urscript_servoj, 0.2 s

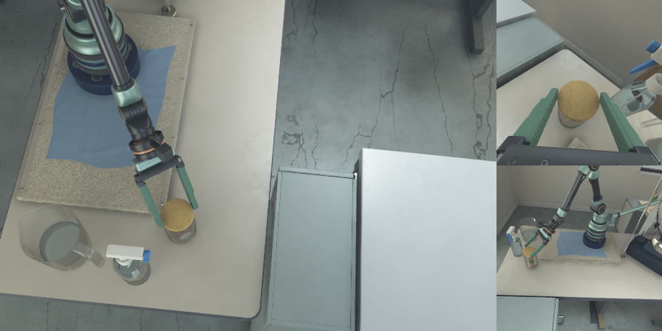R joints 58 18 135 -22 172, 253 -408 135, 40 -65 -65, -79 -60 11, 69. Camera 383 -712 1166, 1 38 -92, 99 9 5
servoj([1.0161, 0.3191, 2.3485, -0.3884, 3.0018])
rq_move(35)

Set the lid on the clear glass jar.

servoj([1.0177, 0.3307, 2.3470, -0.3984, 3.0007])
rq_move(66)
